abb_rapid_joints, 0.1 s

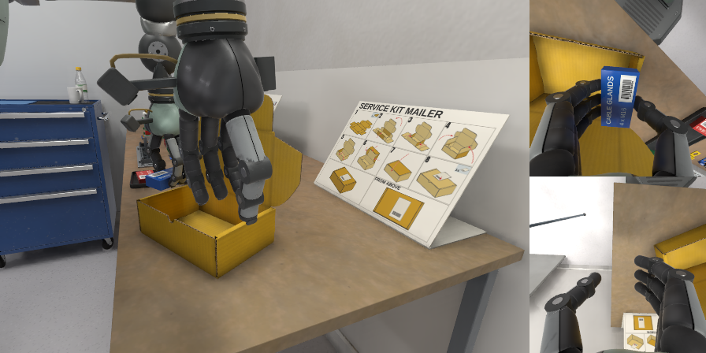R joints 110 79 -111 138 -83 -3 56, 370 -345 198, 11 0 -99, -5 100 0, 49, tips 0 -34 145, 23 32 146, 0 33 147, -23 33 147. L joints 98 6 -110 116 -71 -2 137, 370 -8 125, 1 2 -100, -49 87 1, 39, tips 0 29 144, 23 -28 146, 0 -28 146, -23 -28 146. Torso joints 786. Base. Camera 264 -607 310, 46 83 -31, 88 -47 3
T_ROB_R: MoveAbsJ [110.2,78.6,-110.6,138.3,-83.1,-3.4,56.2], vmax, fine, tool0;
T_ROB_R: g_MoveTo 48.8;
T_ROB_R: Set_thumb [0.0,-34.0,144.7];
T_ROB_R: Set_index [23.0,32.2,146.1];
T_ROB_R: Set_middle [0.0,32.5,147.0];
T_ROB_R: Set_ring [-23.0,32.9,147.0];
T_ROB_L: MoveAbsJ [97.6,6.4,-110.3,115.6,-70.5,-1.9,136.9], vmax, fine, tool0;
T_ROB_L: g_MoveTo 39.0;
T_ROB_L: Set_thumb [0.0,28.5,144.0];
T_ROB_L: Set_index [23.0,-28.1,146.4];
T_ROB_L: Set_middle [0.0,-28.2,146.4];
T_ROB_L: Set_ring [-23.0,-28.2,146.5];
Set_torso [786.4];
Set_base [0.0,0.0,0.0];

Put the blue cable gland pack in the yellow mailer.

T_ROB_R: MoveAbsJ [110.6,78.7,-110.3,138.4,-83.4,-2.9,56.2], vmax, fine, tool0;
T_ROB_R: g_MoveTo 48.7;
T_ROB_R: Set_thumb [0.0,-33.9,144.7];
T_ROB_R: Set_index [23.0,31.7,145.8];
T_ROB_R: Set_middle [0.0,32.4,147.0];
T_ROB_R: Set_ring [-23.0,32.8,147.0];
T_ROB_L: MoveAbsJ [97.9,-1.0,-110.3,103.7,-68.8,2.5,129.8], vmax, fine, tool0;
T_ROB_L: g_MoveTo 24.0;
T_ROB_L: Set_thumb [0.0,-0.9,132.3];
T_ROB_L: Set_index [23.0,-9.6,141.5];
T_ROB_L: Set_middle [0.0,-10.3,141.4];
T_ROB_L: Set_ring [-23.0,-10.3,141.5];
Set_torso [783.9];
Set_base [0.1,0.0,0.0];
